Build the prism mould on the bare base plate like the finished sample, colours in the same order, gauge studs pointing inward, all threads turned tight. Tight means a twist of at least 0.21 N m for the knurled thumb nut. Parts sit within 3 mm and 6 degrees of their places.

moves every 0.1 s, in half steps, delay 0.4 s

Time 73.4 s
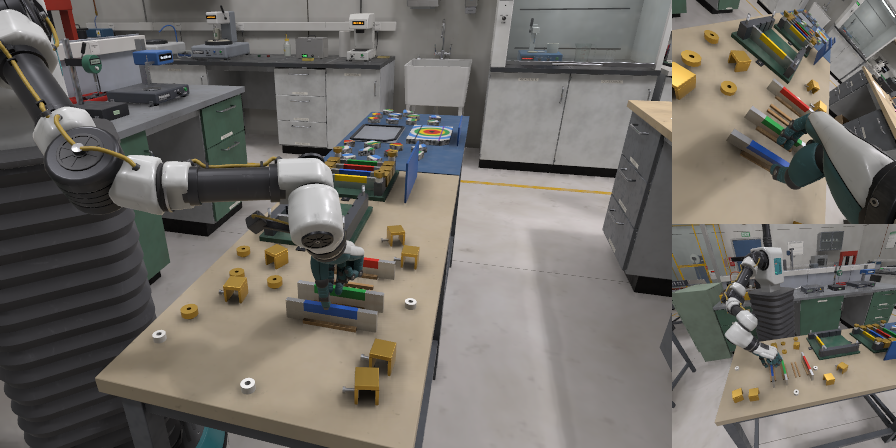C526 R499617424500600500527500596031t515524625i524570626m507570626r490540566l479539559e417552406

R496530502
R498538503
R498534503
R498518503
R497506501
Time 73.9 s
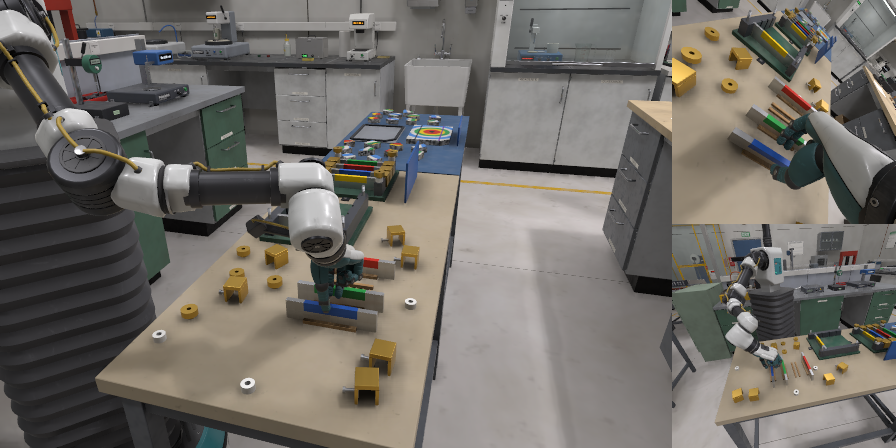C526 R498619424500600500527500596031t515524625i524570626m507570626r490540566l479539559e417553407

hold
hold
hold
Rt500506500i500494500m500494500
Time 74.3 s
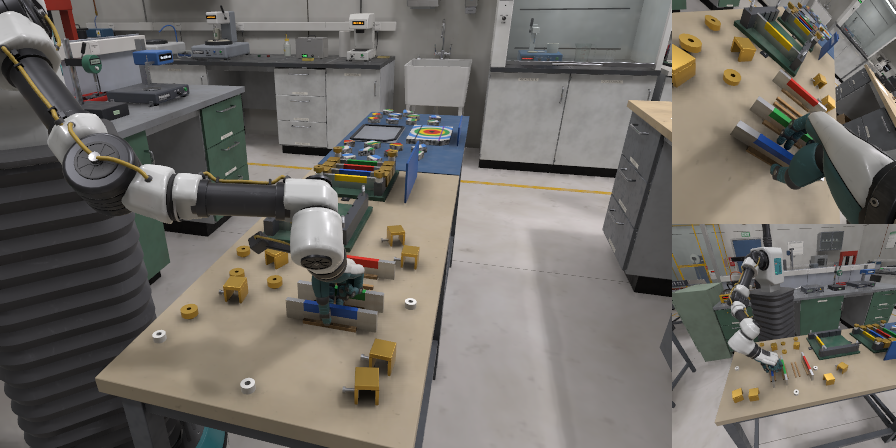C526 R499626424500600500527500596031t515524625i524570626m507570626r490540566l479539559e419556411

hold
Rt500506500i500493500m500494500
Rt500505500i500493500m500494500
Rt500505500i500493500m500494500
Rt500505500i500493500m500494500
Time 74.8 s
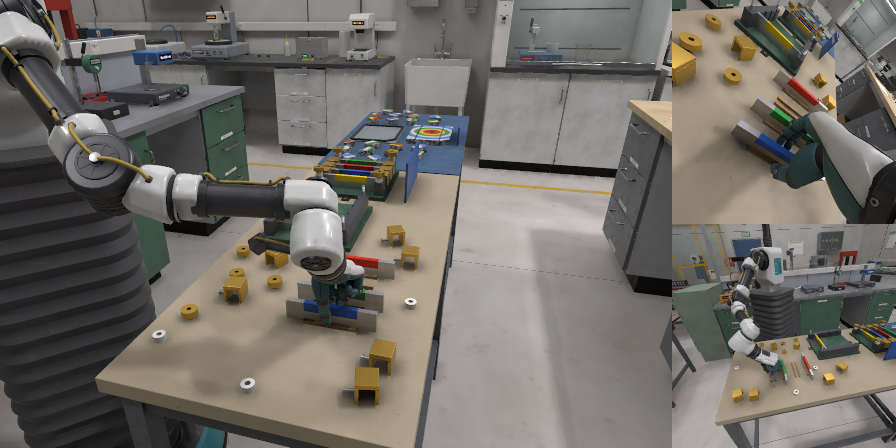C526 R499626424500600500527500596025t515527625i524567626m507566626r490540566l479539559e419556412

Rt500505499i500493499m500494499
Rt500505500i500498499m500498499
Rt500506498i499496498m500497498
Rt501513495i498493497m499494497r500501498l500501498
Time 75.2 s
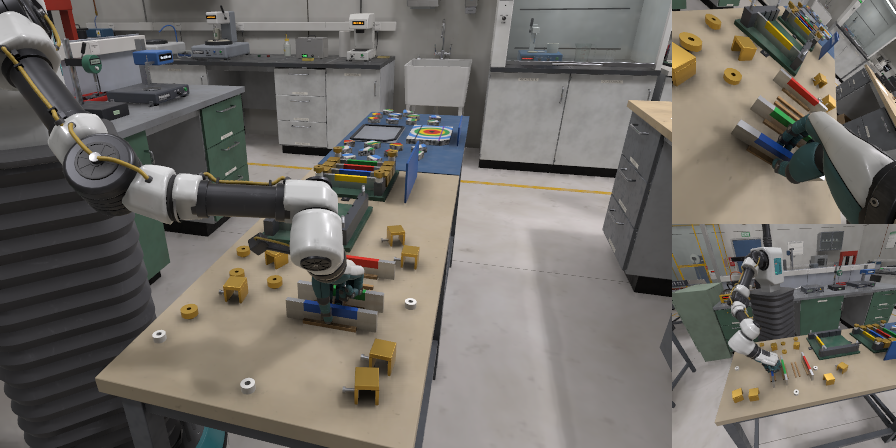C526 R499626424500600500527500596010t515534625i524559626m507559626r490540566l479539559e419556412

Rt502519492i497488496m499490495r500500497l501500497
Rt502520492m499490495r500500497l501500497
Rt502519493r500500497l501500497
Rr500500497
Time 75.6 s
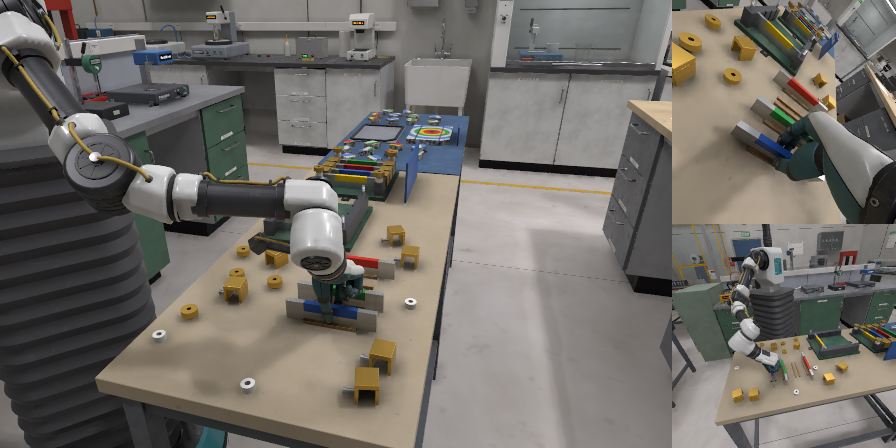C526 R499626424500600500527500596006t515536625i524557626m507557626r490540566l479539559e419556412

R497492501m499491496r500500497l500500498
R497486501r500500497l500500498
R497474501
R497456501r500501498l500501498
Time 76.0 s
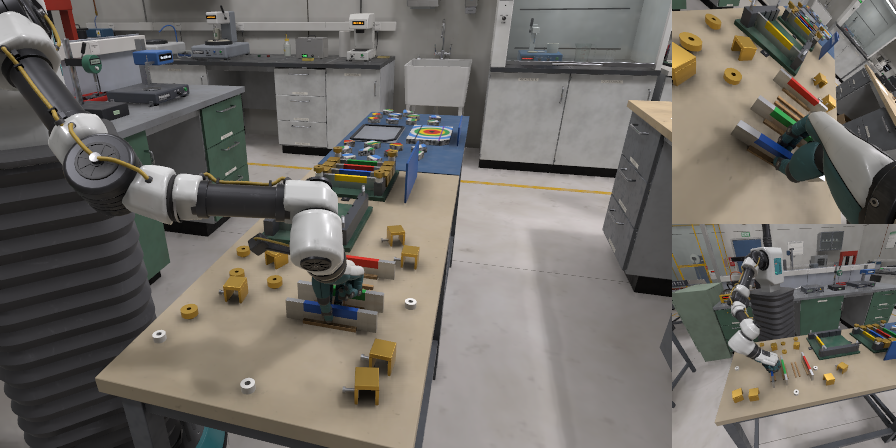C526 R499626424500600500527500596005t515536624i523556626m506556625r490540562l479539555e419556412

R497444501
R496434502
R495440504r499501499l500501499
R496454502
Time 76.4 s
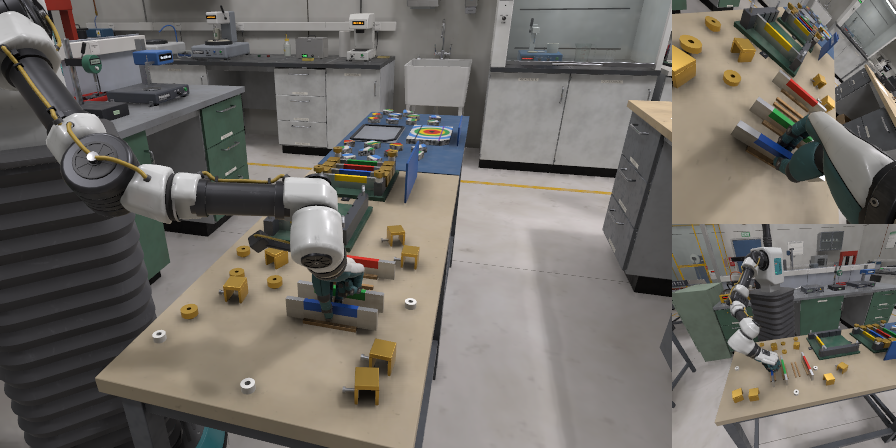C526 R499624424500600500527500596005t515536624i523556626m506556625r491540559l479539553e419555411

R496474502
Rr500501499l500501499
hold
hold
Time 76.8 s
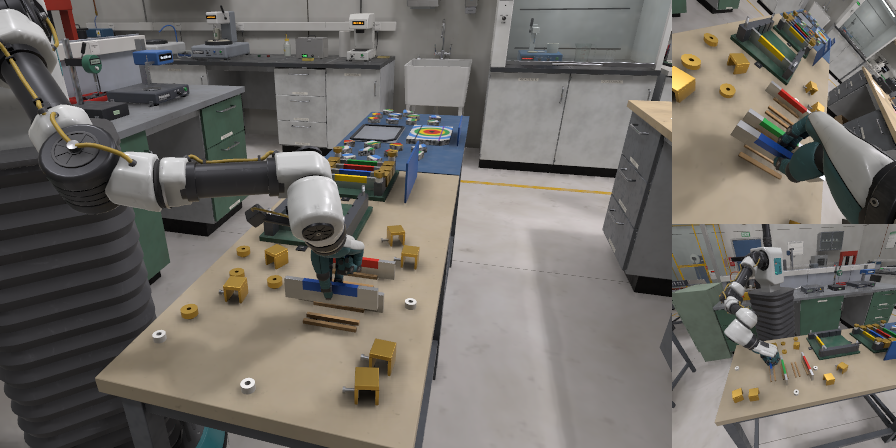C526 R498613424500600500527500596005t515536624i523556626m506556625r490541557l479541552e416551404

R495488516
R494486532
R491480560
R485476585502500501500
R483472612
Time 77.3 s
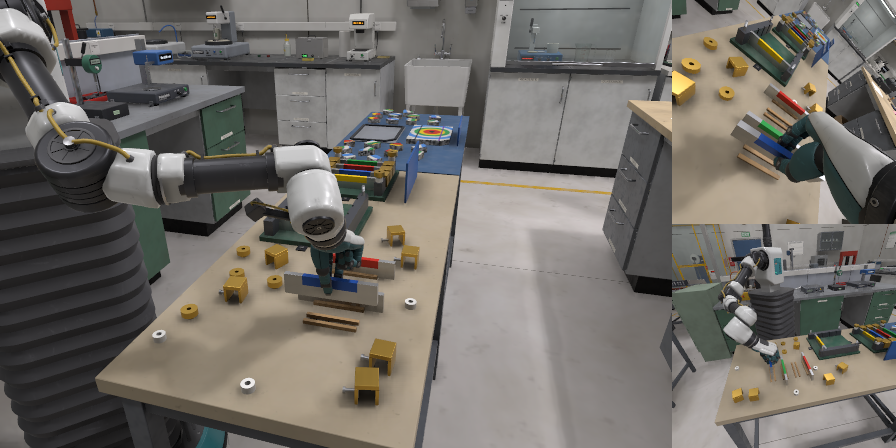C526 R499612424500600500527500596005t515536624i523556626m506556625r490542556l478542551e416549403

R481468625502500501500
R483468630501500503500
R482468632502500504500
R483472633
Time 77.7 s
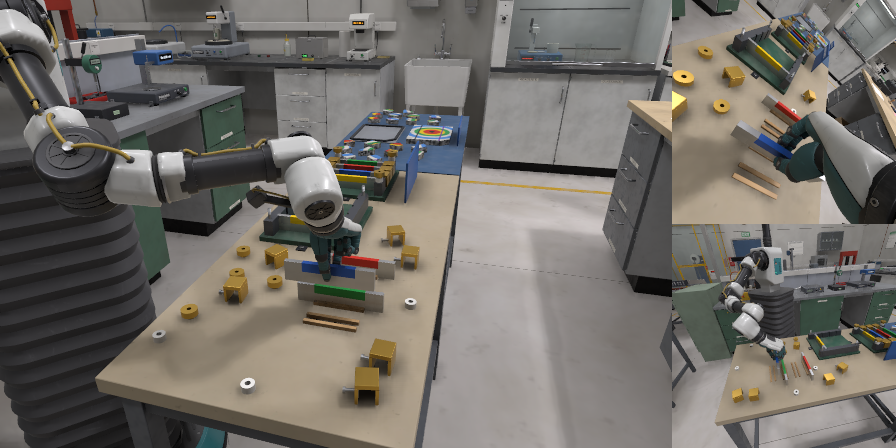C526 R497609435500600500527500596005t515536624i523556626m506556625r490542556l478542551e415552403

R483474630502500501500
R483480630
R480486631502500501500
R480490631
